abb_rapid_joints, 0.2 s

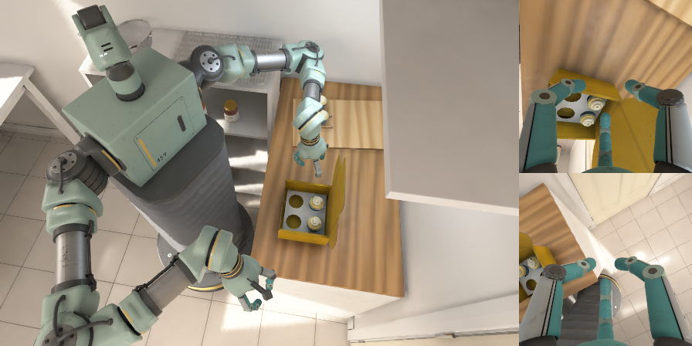R joints 97 40 -97 122 98 -94 -125, 512 -144 269, 42 6 -91, -46 -84 -27, 33, tips 0 -25 147, 21 12 147, -22 12 147. L joints 52 63 -62 131 100 -116 2, 397 320 147, 18 9 -98, 14 98 11, 66, tips 0 41 147, 36 -20 147, -35 -21 146. Torso joints 494. Base. Camera 602 -230 1099, -31 38 -87, 79 61 -2
T_ROB_R: MoveAbsJ [97.5,39.9,-96.6,121.6,97.8,-94.4,-125.4], vmax, fine, tool0;
T_ROB_R: g_MoveTo 33.1;
T_ROB_R: Set_thumb [0.0,-24.7,146.8];
T_ROB_R: Set_index [20.9,12.0,146.7];
T_ROB_R: Set_middle [-21.6,12.4,146.5];
T_ROB_L: MoveAbsJ [52.0,63.4,-62.3,130.6,100.3,-116.1,1.6], vmax, fine, tool0;
T_ROB_L: g_MoveTo 65.8;
T_ROB_L: Set_thumb [0.0,41.0,146.8];
T_ROB_L: Set_index [35.8,-20.4,146.8];
T_ROB_L: Set_middle [-34.9,-20.6,146.3];
Set_torso [494.1];
Set_base [0.0,0.0,0.0];

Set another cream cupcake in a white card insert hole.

T_ROB_R: MoveAbsJ [97.4,39.8,-96.6,121.5,97.8,-94.4,-125.6], vmax, fine, tool0;
T_ROB_R: g_MoveTo 33.3;
T_ROB_R: Set_thumb [0.0,-24.9,146.9];
T_ROB_R: Set_index [21.2,12.1,146.8];
T_ROB_R: Set_middle [-22.0,12.5,146.6];
T_ROB_L: MoveAbsJ [43.3,77.4,-56.6,130.4,95.5,-100.3,-17.0], vmax, fine, tool0;
T_ROB_L: g_MoveTo 65.9;
T_ROB_L: Set_thumb [0.0,40.7,146.8];
T_ROB_L: Set_index [35.3,-20.1,146.3];
T_ROB_L: Set_middle [-34.7,-20.6,146.3];
Set_base [0.1,0.0,0.0];
